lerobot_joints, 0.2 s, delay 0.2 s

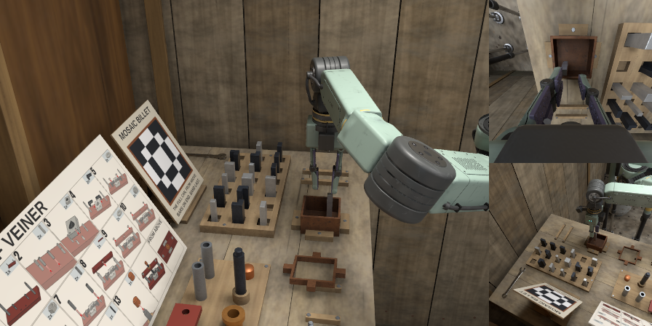R joints -56 110 70 127 62 92 15, 562 -82 98, 0 0 -100, 100 0 0, 28. Torso joints 558. Base. Camera 541 889 675, 18 -86 -48, -98 -18 -4
{"j1.pos": -55.8, "j2.pos": 110.0, "j3.pos": 70.4, "j4.pos": 127.1, "j5.pos": 62.5, "j6.pos": 92.5, "j7.pos": 14.7, "grip.pos": 23, "t1.pos": 558.0, "forward.pos": 0.0, "left.pos": 0.0, "turn_left.pos": 0.0}

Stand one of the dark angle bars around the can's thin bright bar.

{"j1.pos": -42.0, "j2.pos": 111.6, "j3.pos": 77.6, "j4.pos": 111.2, "j5.pos": 65.5, "j6.pos": 92.9, "j7.pos": 18.0, "grip.pos": 30, "t1.pos": 558.0, "forward.pos": 0.0, "left.pos": 0.0, "turn_left.pos": 0.0}
